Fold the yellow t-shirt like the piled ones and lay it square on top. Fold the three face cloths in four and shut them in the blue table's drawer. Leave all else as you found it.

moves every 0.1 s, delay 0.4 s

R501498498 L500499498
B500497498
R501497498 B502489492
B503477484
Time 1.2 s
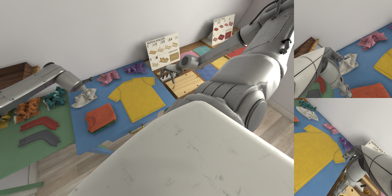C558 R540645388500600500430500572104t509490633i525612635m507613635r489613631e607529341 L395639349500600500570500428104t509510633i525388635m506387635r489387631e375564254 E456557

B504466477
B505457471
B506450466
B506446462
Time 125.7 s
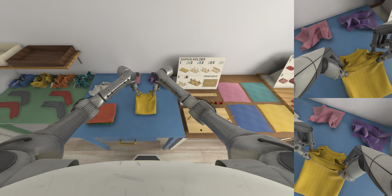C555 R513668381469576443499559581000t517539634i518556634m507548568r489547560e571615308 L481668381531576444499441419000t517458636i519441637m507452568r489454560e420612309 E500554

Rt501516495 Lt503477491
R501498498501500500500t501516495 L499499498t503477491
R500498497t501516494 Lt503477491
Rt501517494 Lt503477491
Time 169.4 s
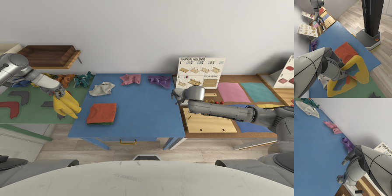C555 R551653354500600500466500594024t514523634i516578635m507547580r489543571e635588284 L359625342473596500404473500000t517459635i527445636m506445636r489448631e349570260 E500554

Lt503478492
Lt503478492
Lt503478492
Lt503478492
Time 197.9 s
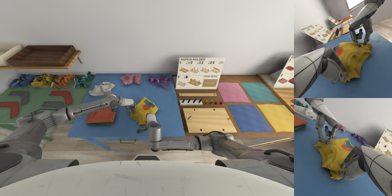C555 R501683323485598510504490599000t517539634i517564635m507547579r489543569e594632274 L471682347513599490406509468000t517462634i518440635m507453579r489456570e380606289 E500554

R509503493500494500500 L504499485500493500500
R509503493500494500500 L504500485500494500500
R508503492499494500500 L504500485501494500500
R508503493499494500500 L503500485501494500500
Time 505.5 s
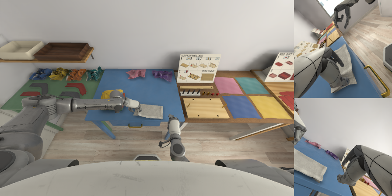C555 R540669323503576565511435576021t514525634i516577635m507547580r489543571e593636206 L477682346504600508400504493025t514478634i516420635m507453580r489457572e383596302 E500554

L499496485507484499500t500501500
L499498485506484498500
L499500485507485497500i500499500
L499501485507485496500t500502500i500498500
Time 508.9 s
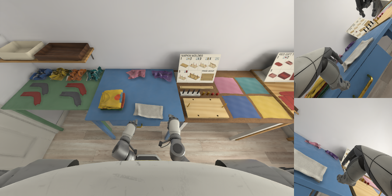C555 R540670323503576565511435576021t514525634i516577635m507547580r489543571e592636207 L475687319500582557465554423039t513484635i517403635m507454584r489457573e453635191 E500554

Li501500499m500492493r500482486
Lt500501501i499517510m500509505r500499499
Lt499504504i497543513m500535514r501521513
Lt499505505i497552505m500556508r503546514
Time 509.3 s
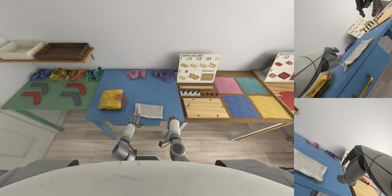C555 R540670323503576565511435576021t514525634i516577635m507547580r489543571e592636207 L475687319500582557465554423035t529401606i527352612m504348623r482366623e453635191 E500554

Lt499505504i498543494m500554497r504557504
Lt499505504i500521493m500532493r503546493
Lt500501501i500515495r501524492
Lt500502502m500504497
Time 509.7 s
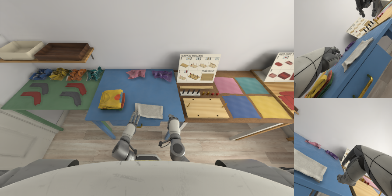C555 R540670323503576565511435576021t514525634i516577635m507547580r489543571e592636207 L475687319500582557465554423021t530398604i527369620m505354624r482351612e453635191 E500554

hold
Lt500501499i500506498m500501498
Lt500499497i500494504m500490505r500496502
Lt501497496i501470502m500465510r499478509
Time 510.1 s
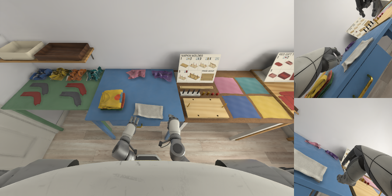C555 R540670323503576565511435576021t514525634i516577635m507547580r489543571e592636207 L475687319500582557465554423000t528404609i526397619m505407622r486413615e453635191 E500554

Lt502492491i503454491m500445503r497453506
Lt501495495i503460486m500444489r497445496
Li501481488m500464484r497456486
Lt500498499i501493492m500484488r498475485
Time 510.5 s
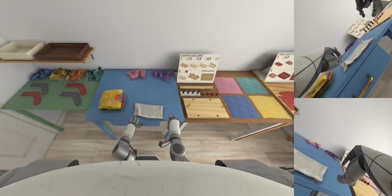C555 R540670323503576565511435576021t514525634i516577635m507547580r489543571e592636207 L475687319500582557465554423000t528404608i526393621m505403624r485413616e453635191 E500554

Li500495494m500492493r499489490
Lt500498500m500495495r500495494
Lt501498499
L502499500501501499500
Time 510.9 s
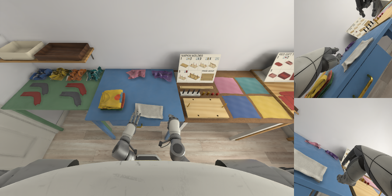C555 R540670323503576565511435576021t514525634i516577635m507547580r489543571e592636207 L475687319500582557465554423038t530399602i528349610m505341616r482352613e453635191 E500554

L505499500502502498500i501498497r500499500
L509499501503504496500
L512499502504506495500
L514498502506507494500i500498498e489504504
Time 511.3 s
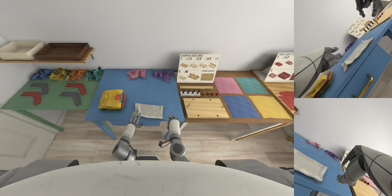C555 R540670323503576565511435576021t514525634i516577635m507547580r489543571e592636207 L475687319500582557465554423040t530396602i528345605m505335611r481344605e453635191 E500554

L516496502507506492500e488504505
L517495502508506491500i500498497e487504506
L516496501509505490500i500498498e486505507
L513497501509504490500i500500499e484505508
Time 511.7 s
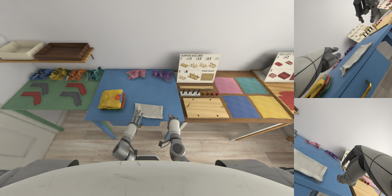C555 R540670323503576565511435576021t514525634i516577635m507547580r489543571e592636207 L480686320509579561463559429039t530395601i529346606m505335610r481343605e452635192 E500554

L509498501509501490500i500501501e483505509
L506500501508498491500e482505510
L502504501507496491500e482505511
L497508500505493492500e483504511
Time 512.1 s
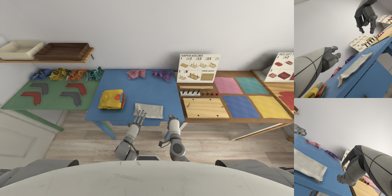C555 R540669323503576565511435576021t514525634i516577635m507547580r489543571e592636207 L487684321524568569467573440041t530395601i529343603m505335610r481343605e447637194 E500554

L493513499502491494500e483504511
L491517497499489497500e483503510
L489521496497489498500e484503510
L487525494494489500500e486502509
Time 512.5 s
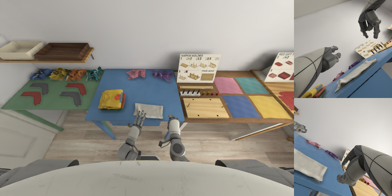C555 R540670323503576565511435576021t514525634i516577635m507547580r489543571e593636207 L490685322530556578480583448040t530395601i529345604m505335610r481343605e440639198 E500554

L486527492492489501500e487502508
L487526490491490502500e489501507
L489525490491491503500e490501506
L490522490491493504500e492501506
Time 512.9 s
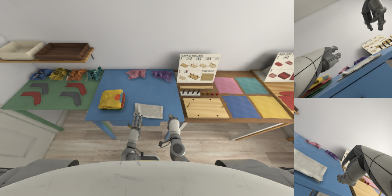C555 R540670323503576565511435576021t514525634i516577635m507547580r489543571e593636207 L485693321520555581492583445040t530395601i529345604m505335610r481343605e432641203 E500554

L492519491492495503500e494500504
L494513492494496502500e496500503
L496508495497497502500e498500501
Le499500500
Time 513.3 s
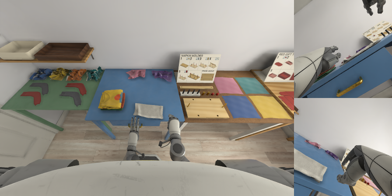C555 R540669323503576565511435576021t514525634i516577635m507547580r489543571e593636207 L480704317507565576498576435040t530395601i529345604m505335610r481343605e427641207 E500554

L500500499499500500500
hold
hold
hold
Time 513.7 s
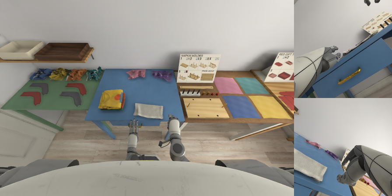C555 R540670323503576565511435576021t514525634i516577635m507547580r489543571e593636207 L477709314500570571499571430040t530395601i529345604m505335610r481343605e425642208 E500554

Lt500501501i499507506m500502502
Lt499503503i498527516m500517513r500508507
Lt498506506i497551515m500546519r502531517
Lt498506506i497553503m501560512r504555514
Lt498506506i498540493m501553497r504557501
